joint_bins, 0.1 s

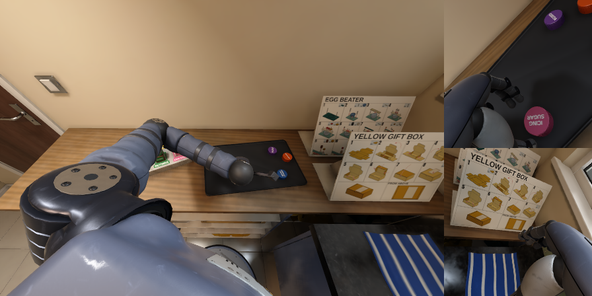R joints 58 105 -32 132 -86 73 -146, 379 -382 369, 0 0 -100, 100 0 0, 96, tips 15 -12 123, 21 106 124, 4 106 125, -13 107 122, -28 104 102. L joints 57 41 -91 126 22 -100 109, 430 147 60, 0 0 -100, -91 -42 0, 54, tips 15 -12 125, 24 -81 125, 6 -81 125, -10 -40 66, -21 -39 60. Torso joints 838. Base. Head 34 50. Camera 115 41 635, 53 35 -77, 55 -83 0

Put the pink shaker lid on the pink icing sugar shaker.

128 128 128 128 128 128 128 255 128 128 128 128 128 128 128 128 128 128 128 128 128 128 128 127 125 128 126 128 126 130 144 128 128 128 128 128 128 128 128 128 128 128 128 128 128 128 128 128 128 128 128 128
